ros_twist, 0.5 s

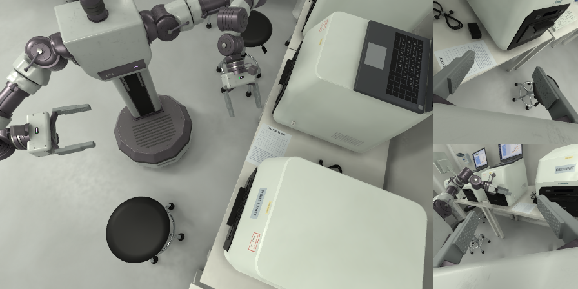R 434 -121 1143, 12 99 -7, 99 -12 -3, 104. L 478 369 988, 83 -5 -56, 2 -99 12, 104. Camera 820 73 1751, -31 18 -93, 39 92 4

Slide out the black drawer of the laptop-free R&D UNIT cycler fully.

right_twist: {linear: {x: 0.000, y: -0.001, z: -0.091}, angular: {x: 0.00, y: 0.00, z: 0.00}}
right_gripper: {position: 0.104}
left_twist: {linear: {x: 0.000, y: 0.000, z: -0.091}, angular: {x: 0.00, y: 0.00, z: 0.00}}
left_gripper: {position: 0.104}
